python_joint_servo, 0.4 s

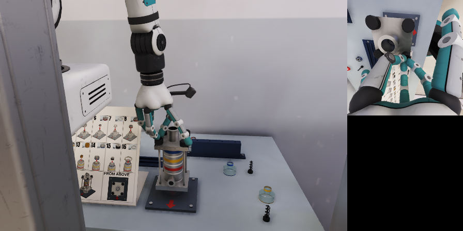R joints 30 24 143 -8 9 -151, 342 -165 223, 6 -6 -100, -63 77 -8, 1, tips 0 -8 145, 102 -33 138, 5 6 145, -8 5 145, -102 -33 138. Torso joints 936. Base. Camera -326 -287 520, 94 11 -34, 11 -99 -1
arm.servo_j([0.516, 0.419, 2.498, -0.140, 0.149, -2.634])
arm.gripper.move(0.001)
arm.move_thumb(0.000, -0.008, 0.145)
arm.move_index(0.102, -0.033, 0.138)
arm.move_middle(0.005, 0.006, 0.145)
arm.move_ring(-0.008, 0.005, 0.145)
arm.move_little(-0.102, -0.033, 0.138)
torso.move(0.936)
base.move(0.000, 0.000, 0.000)

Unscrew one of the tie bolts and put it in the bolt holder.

arm.servo_j([0.516, 0.406, 2.498, -0.143, 0.165, -1.975])
arm.move_middle(0.005, 0.007, 0.145)
arm.move_ring(-0.005, 0.007, 0.145)
